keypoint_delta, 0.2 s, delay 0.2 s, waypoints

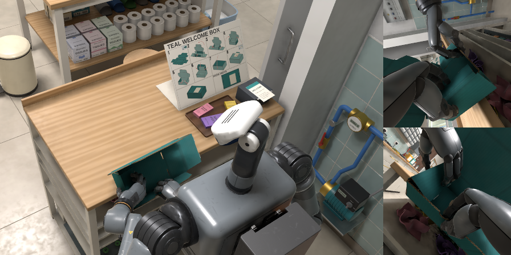R 22 1360 926, -43 75 51, -61 -65 46, 0, tips 17 40 123, 24 55 124, 6 52 124, -13 48 120. L -93 1293 899, -42 47 78, -85 12 -52, 48, tips 17 -16 124, 27 -82 125, 6 -79 124, -15 -78 121. Base. Camera 1357, 8 73 68, 99 -10 0

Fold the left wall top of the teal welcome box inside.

R503500499501503498501503498t504535481i498478488m500491495r500498499 L491510503513499508485503491t500493499i500505500m500501501r500502500 B500500500
